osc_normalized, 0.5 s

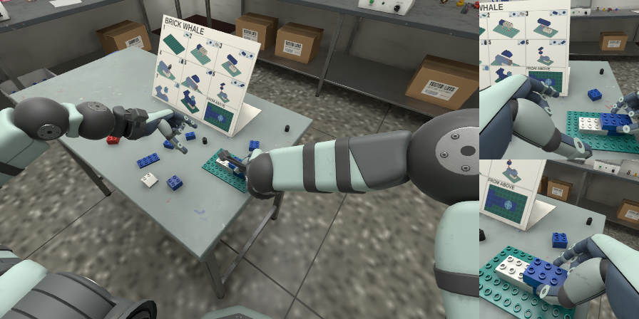R 501 145 850, 18 59 -79, 96 -30 0, 19, tips 13 17 104, 13 61 105, 5 37 56, -8 35 50. L 466 274 951, 13 -70 -70, -98 -19 0, 53, tips 12 5 104, 13 -84 105, 5 -37 62, -9 -34 55. Base. Camera 127 28 1332, 62 20 -76, 32 -95 0

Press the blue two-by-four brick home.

[-0.122, 0.094, 0.074, 0.000, 0.000, 0.000, 0.33, 0.000, -0.026, 0.000, 0.000, 0.037, 0.000, 0.000, 0.000, 0.029, 0.000, -0.003, 0.033, 0.000, 0.000, 0.000, 0.000, 0.000, 0.000, -0.30, 0.000, 0.000, 0.000, 0.000, 0.000, 0.000, 0.000, 0.000, 0.000, 0.000, 0.000, 0.000, 0.000, 0.000, 0.000]
